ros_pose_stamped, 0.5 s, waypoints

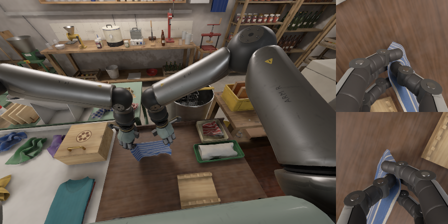R 444 -42 235, 0 -18 -98, -90 -44 8, 0, tips 0 -3 144, 23 -5 143, 0 14 149, -23 -4 143. L 437 156 236, 0 14 -99, 90 -44 -6, 0, tips 0 6 145, 23 5 144, 0 -11 149, -23 3 144. Base. Camera 136 -8 778, 68 -8 -73, -11 -99 0
right_pose: {position: {x: 0.4442, y: -0.0418, z: 0.2352}, orientation: {x: 0.847, y: -0.524, z: 0.049, w: 0.076}}
right_gripper: {position: 0.0000}
right_thumb: {thumb_x: 0.0000, thumb_y: -0.0028, thumb_z: 0.1442}
right_index: {index_x: 0.0230, index_y: -0.0053, index_z: 0.1426}
right_middle: {middle_x: 0.0000, middle_y: 0.0139, middle_z: 0.1490}
right_ring: {ring_x: -0.0230, ring_y: -0.0037, ring_z: 0.1430}
left_pose: {position: {x: 0.4373, y: 0.1562, z: 0.2364}, orientation: {x: -0.847, y: -0.527, z: -0.036, w: 0.059}}
left_gripper: {position: 0.0000}
left_thumb: {thumb_x: 0.0000, thumb_y: 0.0064, thumb_z: 0.1452}
left_index: {index_x: 0.0230, index_y: 0.0053, index_z: 0.1437}
left_middle: {middle_x: 0.0000, middle_y: -0.0111, middle_z: 0.1493}
left_ring: {ring_x: -0.0230, ring_y: 0.0034, ring_z: 0.1443}
base: {forward: 0.0000, left: 0.0000, turn_left: 0.000}

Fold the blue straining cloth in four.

right_pose: {position: {x: 0.4107, y: -0.0421, z: 0.2159}, orientation: {x: 0.847, y: -0.524, z: 0.049, w: 0.076}}
right_thumb: {thumb_x: 0.0000, thumb_y: 0.0126, thumb_z: 0.1354}
right_index: {index_x: 0.0230, index_y: -0.0052, index_z: 0.1426}
right_middle: {middle_x: 0.0000, middle_y: -0.0043, middle_z: 0.1420}
right_ring: {ring_x: -0.0230, ring_y: -0.0048, ring_z: 0.1425}
left_pose: {position: {x: 0.4042, y: 0.1566, z: 0.2176}, orientation: {x: -0.847, y: -0.527, z: -0.036, w: 0.059}}
left_gripper: {position: 0.0001}
left_thumb: {thumb_x: 0.0000, thumb_y: -0.0069, thumb_z: 0.1384}
left_index: {index_x: 0.0230, index_y: 0.0061, index_z: 0.1432}
left_middle: {middle_x: 0.0000, middle_y: 0.0046, middle_z: 0.1433}
left_ring: {ring_x: -0.0230, ring_y: 0.0046, ring_z: 0.1431}
base: {forward: 0.0002, left: -0.0001, turn_left: 0.000}
